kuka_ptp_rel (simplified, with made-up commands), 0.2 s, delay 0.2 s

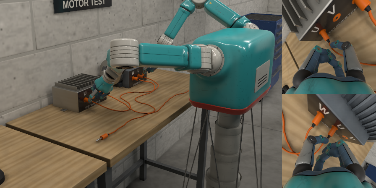R joints 129 25 -133 104 78 -34 -158, 523 -81 79, 54 0 -84, -1 -100 0, 27, tips 0 -11 118, -12 0 96, 0 30 123, 17 0 76. L joints 78 88 -90 125 -130 54 -11, 491 375 70, 60 6 -80, 10 -99 1, 30, tips 0 14 121, -12 0 96, 0 -30 123, 17 0 76. Torso joints 422. Base. Camera -494 1421 600, 54 -77 -34, -82 -58 1

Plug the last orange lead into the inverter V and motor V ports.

R: PTP_REL {A1 1.57, A2 0.12, A3 1.24, A4 3.03, A5 3.82, A6 -5.21, A7 6.31}
R: GRIP(28.9)
R: SET_thumb({thumb_x 0.0, thumb_y -0.1, thumb_z 1.1})
L: PTP_REL {A1 0.35, A2 2.11, A3 0.51, A4 2.30, A5 1.36, A6 4.84, A7 4.99}
L: GRIP(30.4)
